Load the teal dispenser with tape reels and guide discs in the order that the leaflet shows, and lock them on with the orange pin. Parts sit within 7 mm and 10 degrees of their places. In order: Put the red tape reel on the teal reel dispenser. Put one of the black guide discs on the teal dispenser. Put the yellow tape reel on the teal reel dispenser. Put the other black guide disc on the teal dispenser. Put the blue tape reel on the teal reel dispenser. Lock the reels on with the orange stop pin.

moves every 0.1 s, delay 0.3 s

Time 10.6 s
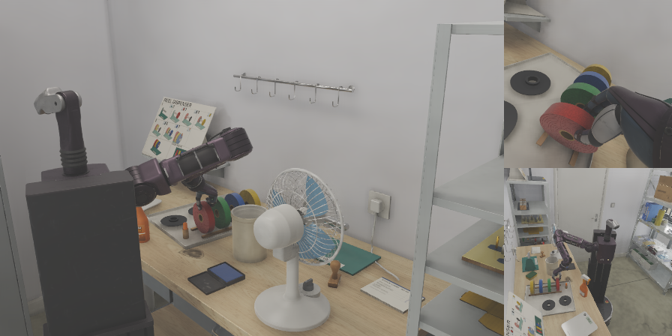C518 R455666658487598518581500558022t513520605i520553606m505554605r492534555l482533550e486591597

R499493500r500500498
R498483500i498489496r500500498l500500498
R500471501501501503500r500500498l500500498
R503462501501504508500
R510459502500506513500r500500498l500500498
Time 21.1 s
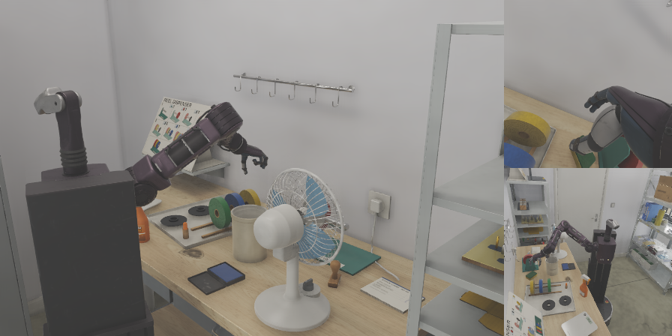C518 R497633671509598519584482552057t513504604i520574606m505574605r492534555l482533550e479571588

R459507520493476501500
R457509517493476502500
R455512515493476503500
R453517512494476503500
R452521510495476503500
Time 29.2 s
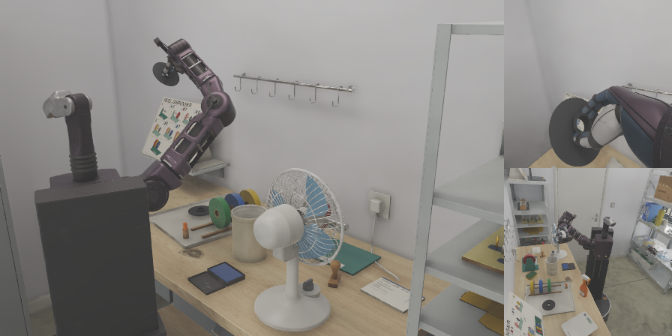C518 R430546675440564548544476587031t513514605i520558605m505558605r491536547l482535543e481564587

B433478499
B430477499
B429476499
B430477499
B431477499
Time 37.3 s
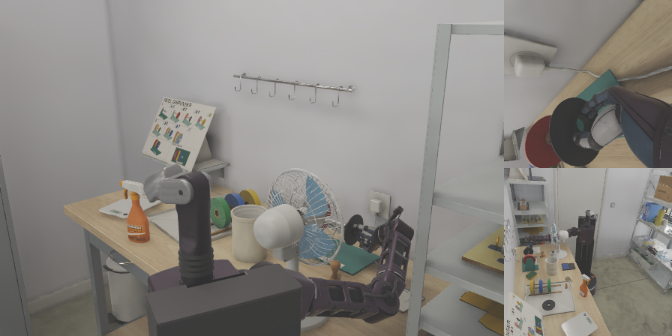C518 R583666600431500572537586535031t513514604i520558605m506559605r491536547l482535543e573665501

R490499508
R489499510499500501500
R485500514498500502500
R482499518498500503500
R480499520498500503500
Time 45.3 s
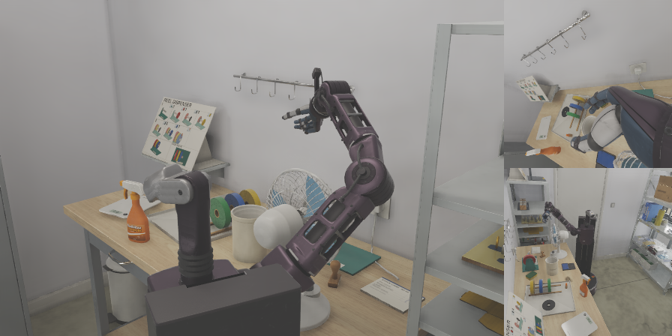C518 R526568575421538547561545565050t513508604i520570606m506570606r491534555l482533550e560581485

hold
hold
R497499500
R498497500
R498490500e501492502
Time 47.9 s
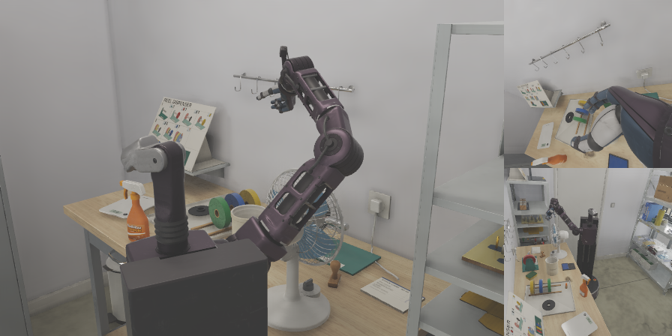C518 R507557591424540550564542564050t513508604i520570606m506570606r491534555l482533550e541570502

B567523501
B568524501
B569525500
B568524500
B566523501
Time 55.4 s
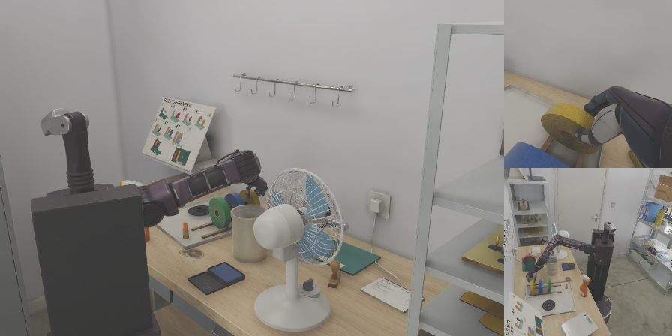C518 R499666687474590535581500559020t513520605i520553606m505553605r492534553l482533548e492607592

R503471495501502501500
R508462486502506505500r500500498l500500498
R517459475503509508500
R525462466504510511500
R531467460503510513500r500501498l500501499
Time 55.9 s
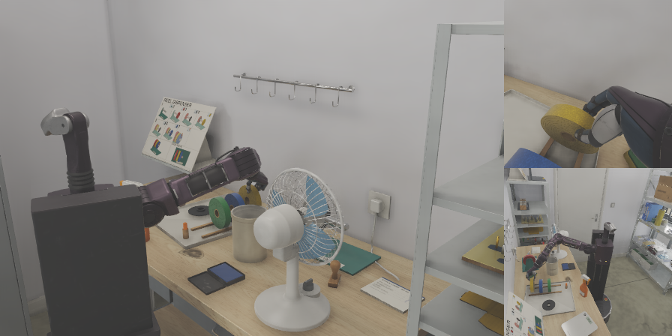C518 R501657685474589537583501556020t512520604i521552606m506552606r492534550l482533545e492602589

R533469458502511513500
R533471457500511512500
R533472457498511511500
R533473457496511510500
R534474457495512510500
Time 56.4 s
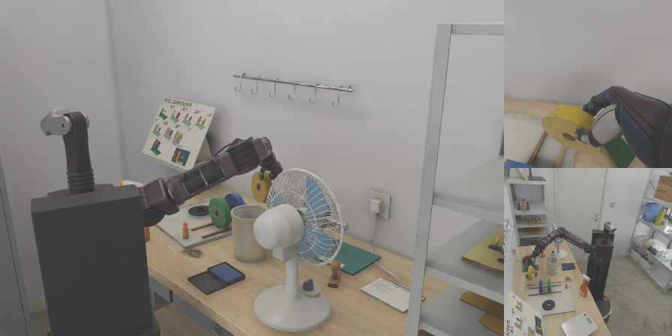C518 R516640667464581546590517541020t512520604i521552606m506552606r492535548l482534544e493594571

R533475457494512508500
R533476457492512507500
R533477456491513506500
R534478456490515505500t504520494r500501499l500501499
R534481456489515503500
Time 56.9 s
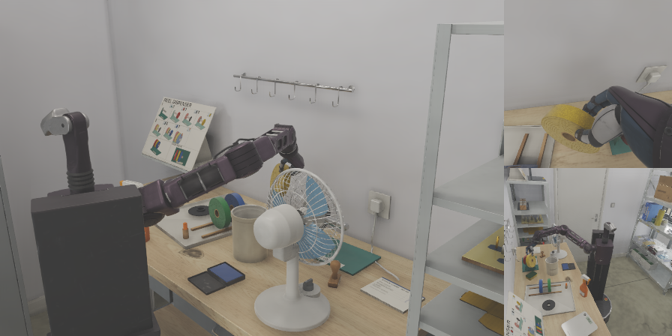C518 R533628646461579547592533521020t512520604i521552606m506552606r492535548l482534543e493592561

R534483455488516501500e493487517
R532486455487516500500e491486523
R532488455487517498500e493492527
R529493457488517496500e498501523
R528499459488517494500e502507517
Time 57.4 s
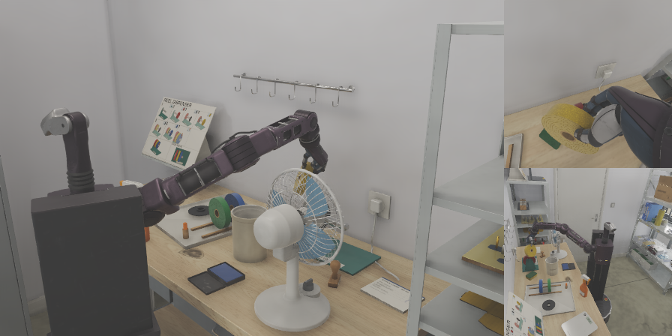C518 R551620623468585542591540490020t514520604i521552606m506552605r492535547l482535543e490587566

R526505460488517492500
R523511463489517491500
R521518465490517490500
R519526469492516489500
R517536476494516487500
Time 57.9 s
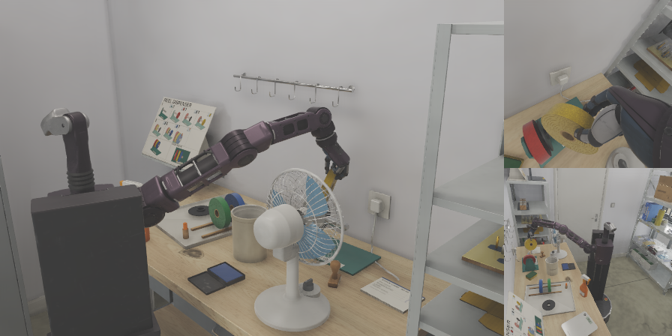C518 R566620603487594532587526458020t514520604i521552606m506552605r492535547l482535543e489587571

R514545483496516486500
R511551494497514487500
R509552508499512489500
R506546517500510492500
R503534519500507495500
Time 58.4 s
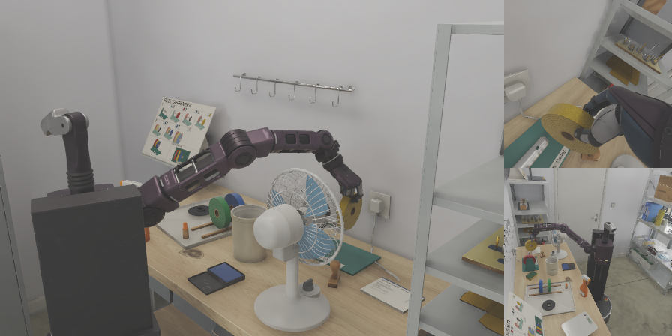C518 R576638592513596524576506435020t514520604i521552606m506552605r492535547l482535543e489587568

R501519514t501520494r499501500
R499507507500501499500
hold
hold
hold
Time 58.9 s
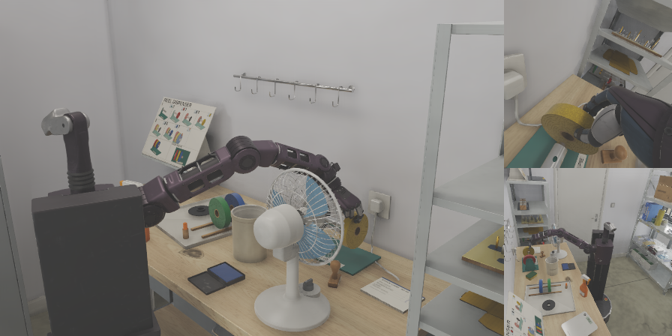C518 R579653598523595522569500428020t513520604i521552606m506552605r491536547l482535543e492594577

hold
hold
hold
R497499501
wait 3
R494498505
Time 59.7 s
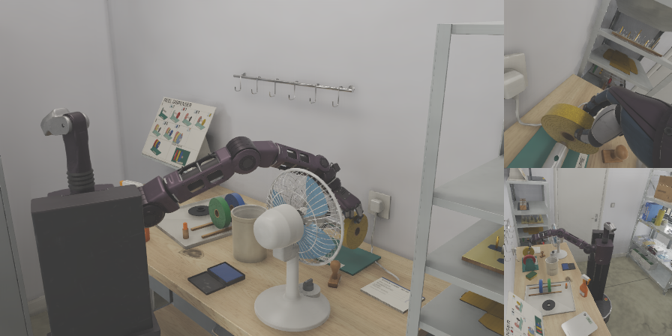C518 R579653599523595522569500428020t513520604i521552606m506552605r491536547l482535543e492594577

R491498510
R489498511501500500500
R489498511
R486498514500500501500
R482498519498500502500
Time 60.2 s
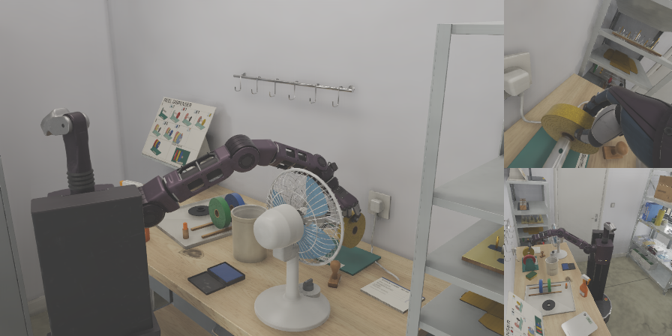C518 R576653601523595523569501428020t513520604i521552606m506552605r491536547l482535543e491592579

R479498523498500502500
R478499524498500502500
R479499522499500502500
R483499519499500502500
R489498511
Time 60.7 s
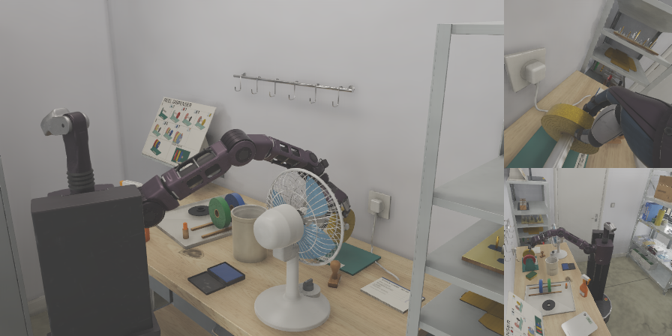C518 R568653610521596521569501427020t513520604i521552606m506552605r491536547l482535543e487589584

hold
R498499500500500500500
hold
hold
hold
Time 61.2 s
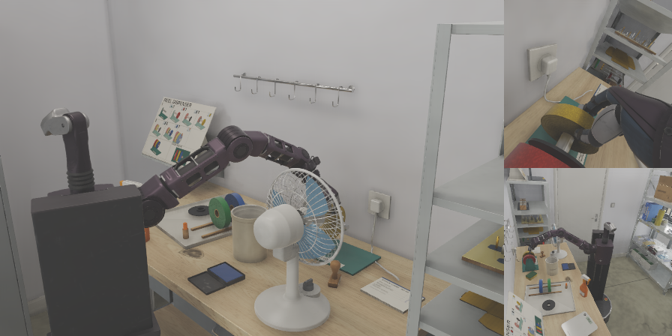C518 R564653615519596519569501427020t513520604i521552606m506552606r491536547l482535543e486588586

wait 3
R498499500t501510498i499495499m499495499
R497499500t501500500i500499500m500499500
R497499501t500498500i500502500m500502500
R497499502t500496500i500504500m500504500
R497499502t500491499i501513499m500513499r500500501l500500501
R497498501t499480499i499523499m500524499r501497503l501498504
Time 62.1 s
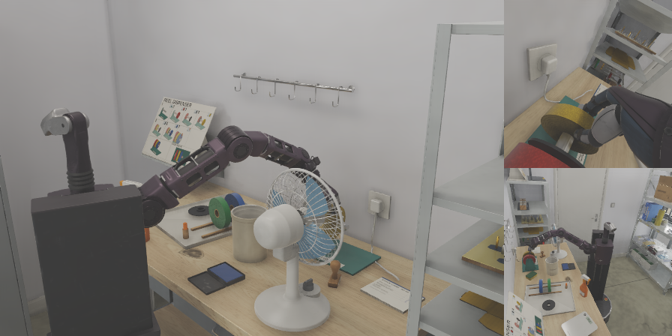C518 R564653615519596519569501427023t514518605i521553606m506553606r491536547l482535543e486588586

R496496501503499503500t499481500i499524499m500524499r500499504l500499503
R496494500506498506500t499487500r500498504l501499505
R496493500509497507500r500500505
R496494500509496508500l501499503
R495496501509496508500m499500500r500500503
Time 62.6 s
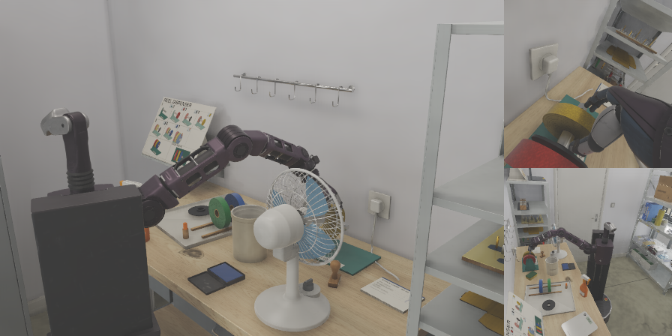C518 R563652616515596523569506428067t512500605i520579605m506579605r491534551l482533546e486587584

R496497501508497508500l500500501
R497498501508497507500r500500501l500500501
R497500501508497508500
R497501502509496508500t500501500
R497503502509496508500
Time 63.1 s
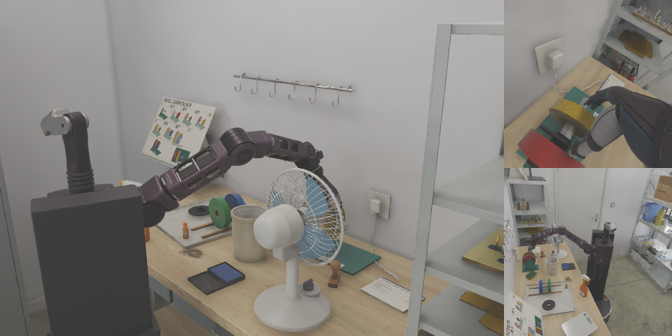C518 R561650617501593537571526435071t512497604i520581605m505581605r492534555l482533549e489588576

R497504503509497507500
R497505504508497507500
R494503507505498505500
R490501510
R487500512
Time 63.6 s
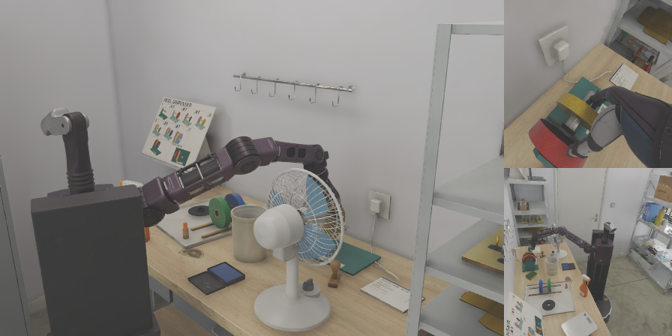C518 R560651618486585550570544444070t512498604i520581605m505581605r492534555l482533550e493593570

R487499511
R492499507
R496500503
R498500501
hold
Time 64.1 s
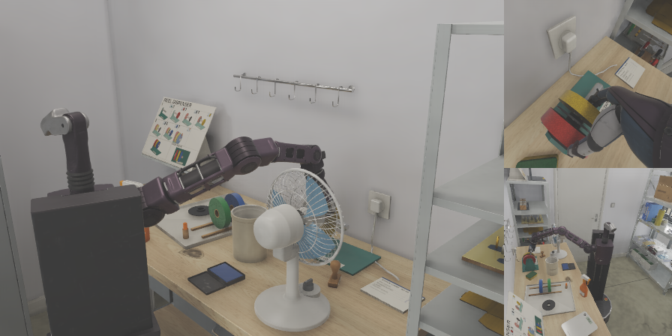C518 R556652623484584552570547445071t512498604i520582605m505581605r492534555l482533550e492592571

hold
Rm501500501
Ri500499501
R498500501
Rm500499500
Ri500498500
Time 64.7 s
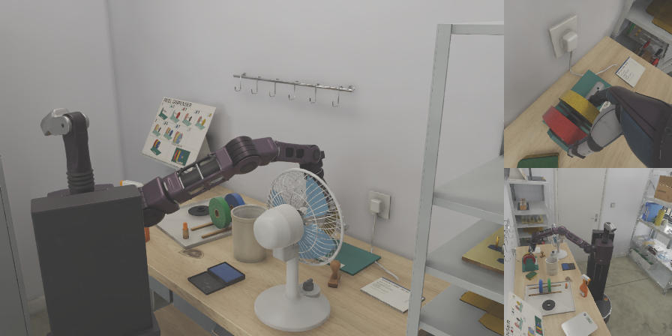C518 R555652623484584552570547445071t512498604i520582605m506582606r492534555l482533550e492592571

hold
Rm500499500
hold
R499494498499500499500t500505500i499500500m500501500
R500484493497501497500
R499474492496498496500t500505500
R496467497496491495500t500501500i500498500m500499500
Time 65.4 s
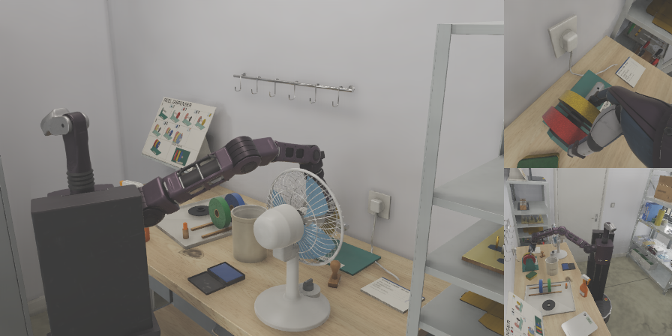C518 R556652623484584551570547445071t512498604i520581605m506581605r492534555l482533550e492592571

R490469507496485496500t500507501i500495501m500495500r500500499l500500499
R484474518496481497500t500502500i501495500r500500501l500500501
R478481527497480499500i501496500m500495500l500500501
R474485532498479499500m500495500r500500501
R471489534499479500500t500503500m500498500l500500499
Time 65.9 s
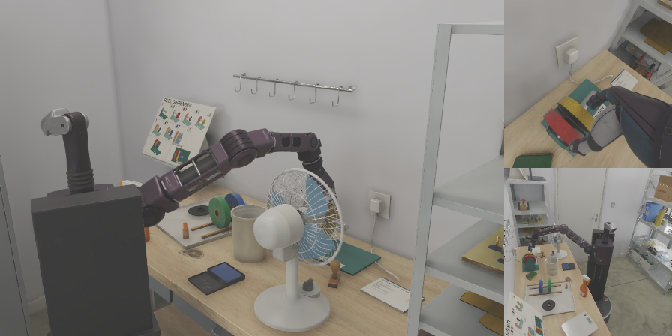C518 R554639622484588544579538452061t513505605i519578606m506580605r492534555l482533550e488586571

R468492536499479500500t501511499i499496500m500495499r500500498l500500498
R467496536500479500500t500503500i500498500m500498500r500500499l500500499
R466500537501479499500t500496500m500499500
R464503538502479499500r500500501
R462505538502479499500t500495500e497500514
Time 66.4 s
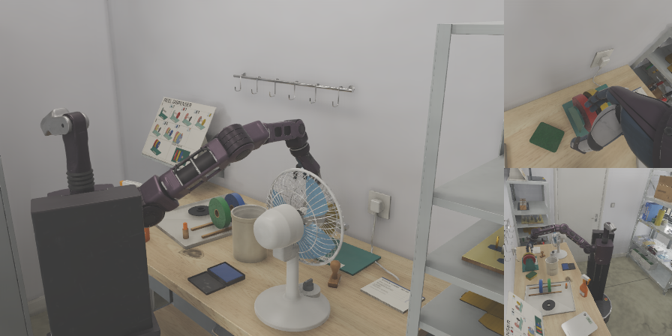C518 R540633638471590532591536482050t513511604i520574605m506573605r492534555l482533549e486583575

R461507538502479498500e497501514
R460509537503480497500
R459511537503480497500
R458513537503480497500
R457515537503480496500
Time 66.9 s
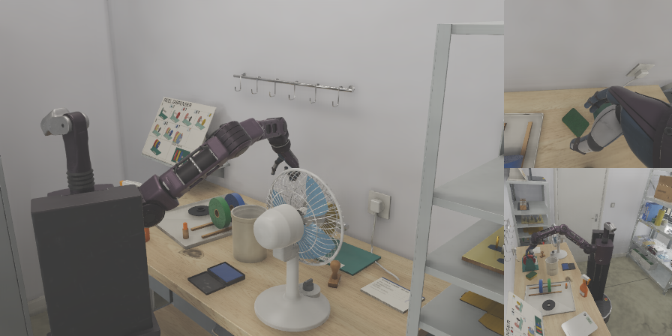C518 R522636656464590522593533516055t513505605i520573605m506573605r492534556l482533550e485583581

R456517535504480495500
R456518534504480495500
R456518533504480494500
R455520532503480494500
R455521531503480493500e489507527
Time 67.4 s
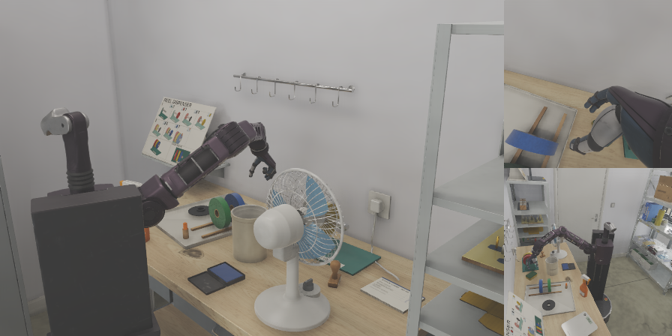C518 R501643673464592514584525548055t513505605i520573605m506573605r492534556l482533550e483586590

R455521529503481492500
R456521528503481492500
R456522527503481492500
R457523525502482491500
R457523524502482490500
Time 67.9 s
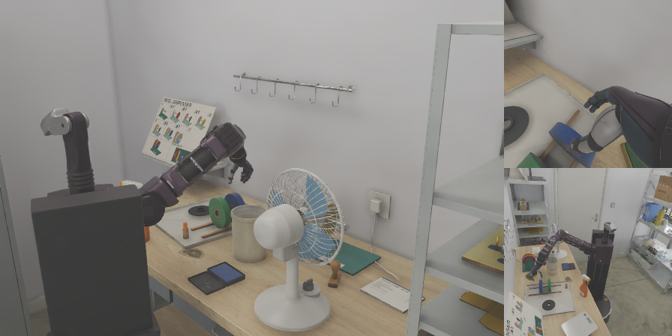C518 R480653688472596507565514574055t513505605i520573605m506573605r492534556l482533550e477589603

R457524522501481490500
R459524521501481491500
R461525519501482490500
R466525516501483491500
R472524511500483492500
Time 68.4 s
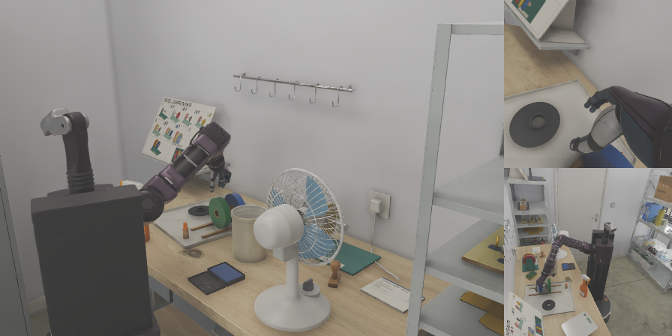C518 R459665700485599502540504592055t513505605i520573605m506573605r492534556l482533550e465593618

R481521507500486494500
R489515504500490495500
R495508501500495497500
R498503499500498499500
hold
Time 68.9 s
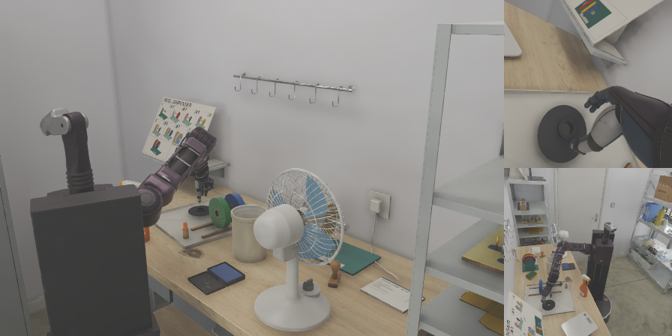C518 R446677706499600500514500599055t513505605i520573605m506573605r492534556l482533550e456599626

hold
hold
hold
hold
R500499497
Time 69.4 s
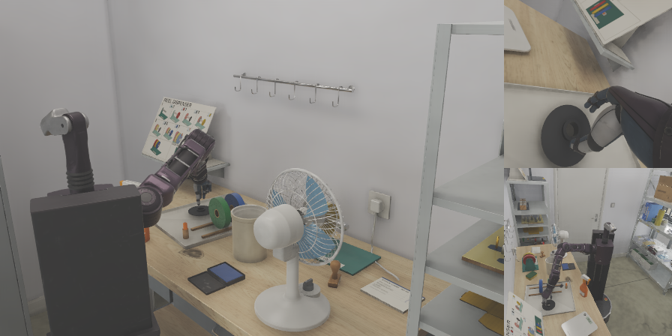C518 R445678706500600500511500599055t513505605i520573605m506573605r492534556l482533550e456599627

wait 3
R499506498t500503500i500497500m500496500
R498513498t500505500i500496500m500495500
R498516498i500495500m500495500
R499515499t500505500i500495500m500495500
R500513498t500504500i500495500m500495500
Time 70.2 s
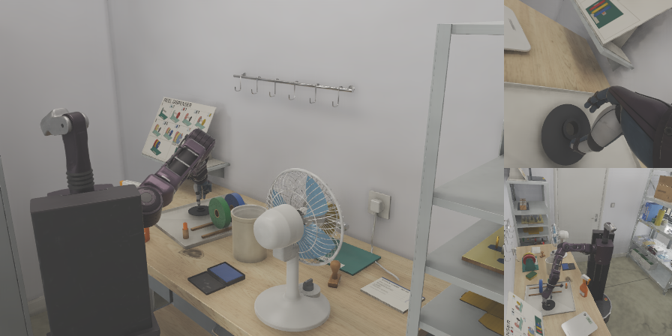C518 R445680706500600500511500599053t513506605i520572605m506572605r492534556l482533550e455600627

R500511498t500504500i500495500m500495500
R499506498t500504500i500495500m500495500
R499502499t500504500i500495500m500495500
Rt500504500i500494500m500495500
Rt500499500i500494500m500495500
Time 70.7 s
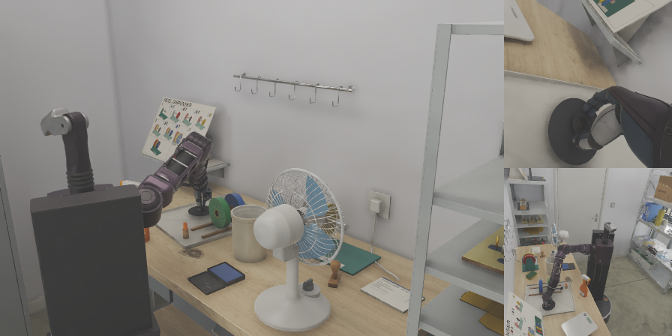C518 R445687706500600500511500599039t513513605i520564605m506564605r492534556l482533550e453603629

Rt500501500i500499500m500499500
Rt500507499i499498499m500498499r500500499
Rt501514498i499497499m500497499r500500497l501501498
Rt501515497i499495498m500496498
Rt501513498i499495499m500495498
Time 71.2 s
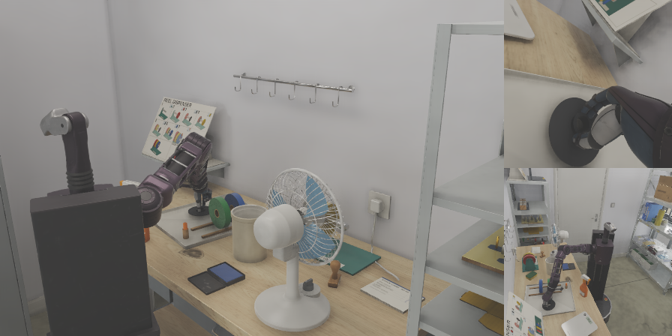C518 R445687706500600500511500599034t513513605i520560606m506560605r492534556l482533550e453603629

R499493499t501513498i499493499m499493498r500500498l500500498
R499482499r500500498
R499469498502500502500r500500498l500500498
R498457494505499505500
R495449490508498509500r500500498l500501498
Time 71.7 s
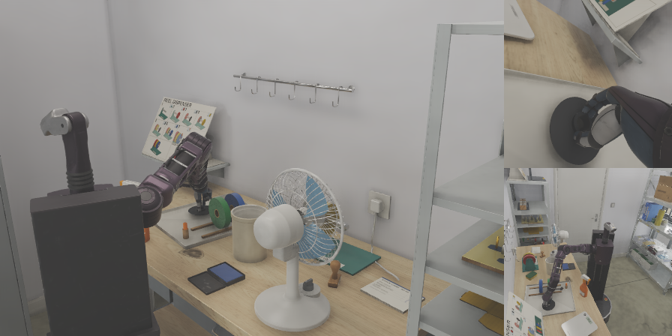C518 R445685706500600500511500599032t513515604i520560605m505560605r492534552l482533547e454602629

R491443485512497512500e523469468
R488443481513497515500e522469465
R486446479513497516500t500513497r500501498l500501498e529480462
R484448478513497517500e539497460
R483451477513498517500e543510461
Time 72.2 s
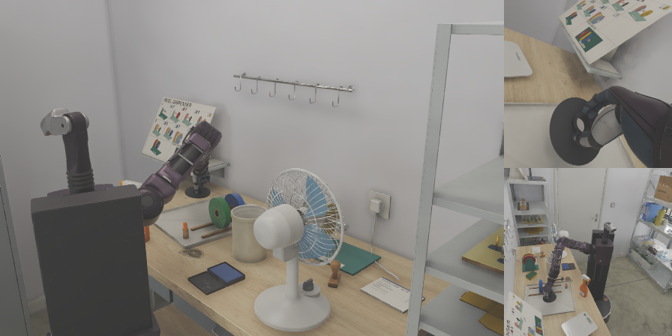C518 R442660702484598514509487599032t513515605i520560606m505559605r492534549l482534544e463588616

R481451476512500518500
R479452476511502518500t500513498r500501499
R478453475510504518500
R477453475508506518500
R476451474507508518500
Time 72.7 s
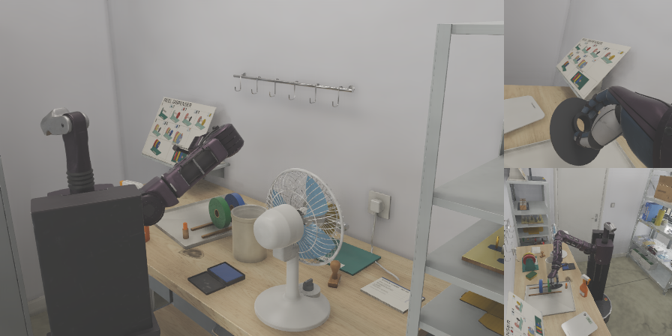C518 R434635691457584533514470594032t512515604i520560606m505559605r492535548l482535543e482592598

R475451473505510518500
R475451473503511517500
R476451473501513515500
R477448473500514513500
R477447473498515511500
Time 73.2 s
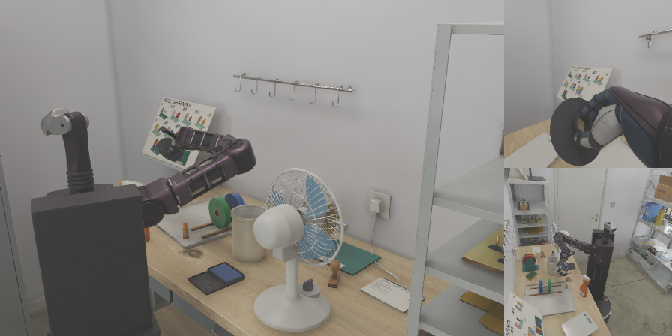C518 R422611679441564549537468587032t512515604i520559606m505559605r492536547l482535543e489598591

R478446474496515509500
R480447475495515508500
R484453479496513507500
R488466485497511506500e479477490
R493480492498507504500e489491499
